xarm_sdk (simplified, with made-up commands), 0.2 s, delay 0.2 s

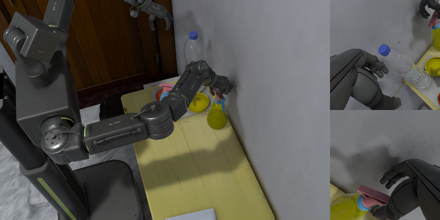R 675 -10 935, 0 0 -100, 100 -1 0, 38, tips 12 14 104, 20 65 105, 5 65 105, -8 34 56, -17 33 50. L 514 271 1092, -1 0 -100, -97 23 1, 46, tips 13 -10 105, 17 -69 106, 4 -69 106, -11 -69 102, -24 -71 92. Base. Camera 316 -849 2083, 9 58 -81, 96 -26 -8
right.set_servo_cartesian([675.0, -10.4, 934.6, -179.9, 0.2, 89.5])
right.set_gripper_position(403)
right.move_thumb(12.4, 14.0, 104.2)
right.move_index(20.2, 64.7, 105.0)
right.move_middle(5.5, 64.8, 104.9)
right.move_ring(-8.2, 33.7, 56.0)
right.move_little(-17.4, 32.8, 50.3)
left.set_servo_cartesian([514.4, 271.3, 1092.1, 179.5, -0.2, -103.4])
left.set_gripper_position(489)
left.move_thumb(13.1, -9.7, 104.6)
left.move_index(17.3, -68.7, 105.7)
left.move_middle(3.8, -68.6, 105.6)
left.move_ring(-10.6, -68.9, 102.5)
left.move_little(-23.6, -71.2, 92.1)
base.move(0.0, 0.0, 0.0)

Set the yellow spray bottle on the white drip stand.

right.set_servo_cartesian([674.8, -10.6, 918.8, -180.0, 0.2, 89.6])
right.set_gripper_position(406)
right.move_thumb(12.5, 14.5, 104.2)
right.move_index(20.2, 64.8, 105.0)
right.move_middle(5.5, 64.9, 104.9)
right.move_ring(-8.2, 33.8, 56.1)
right.move_little(-17.0, 32.9, 50.3)
left.set_servo_cartesian([514.4, 271.4, 1092.3, 179.5, -0.2, -103.5])
left.set_gripper_position(491)
left.move_thumb(13.1, -10.0, 104.6)
left.move_index(17.3, -68.9, 105.7)
left.move_middle(3.8, -68.5, 105.6)
left.move_ring(-10.7, -69.1, 102.5)
